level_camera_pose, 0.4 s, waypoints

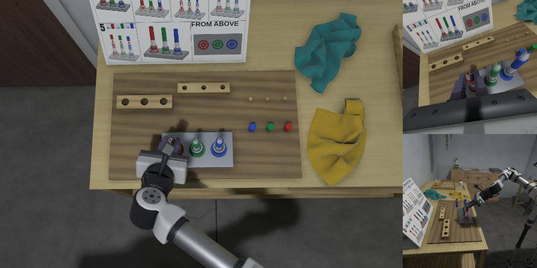R -94 860 178, 11 67 73, 99 -1 -15, 19. Base. Camera 1001, -2 97 23, 100 2 0
R476715295511567573599499485019 B500500500

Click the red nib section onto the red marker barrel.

R476719295511568573599500485000
